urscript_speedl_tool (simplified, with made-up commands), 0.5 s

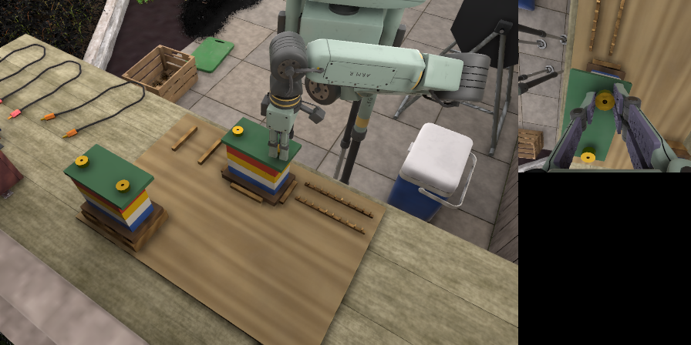R 53 638 563, 0 100 0, -34 0 -94, 25. Base. Camera 824, 0 80 61, 100 0 0

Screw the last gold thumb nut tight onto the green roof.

speedl(in_tool([-0.001, 0.000, 0.008, -0.01, 0.00, 0.03]), a=5)
rq_move(253)
set_base([0.000, 0.000, 0.000])
